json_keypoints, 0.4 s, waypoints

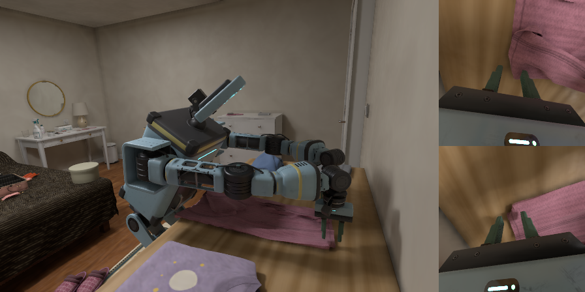R 689 -94 828, 1 -1 -100, -100 0 -1, 37. L 674 120 832, 0 0 -100, -100 -1 0, 39. Base. Camera 679 -903 1333, -43 87 -24, 90 43 -4
{"right": {"points": [687.8, -92.9, 947.5, 717.5, -93.6, 827.8, 660.1, -93.7, 827.3]}, "left": {"points": [673.4, 119.5, 952.1, 644.3, 119.9, 832.0, 703.4, 120.2, 832.2]}, "base": [0.0, 0.0, 0.000]}

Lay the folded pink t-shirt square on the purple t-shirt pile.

{"right": {"points": [687.8, -92.8, 947.7, 717.8, -93.5, 828.0, 659.9, -93.7, 827.5]}, "left": {"points": [678.2, 119.4, 950.2, 649.6, 119.7, 829.9, 708.7, 120.1, 830.4]}, "base": [-0.2, 0.0, 0.000]}
